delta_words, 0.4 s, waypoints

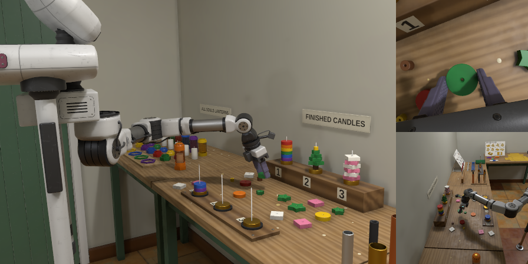R 245 414 1427, 35 93 13, 34 0 -94, 47. Base. Camera 483, -1 17 99, 100 3 0

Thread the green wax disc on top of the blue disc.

R left 100 up 58 near 23 tipaway 0 close 6
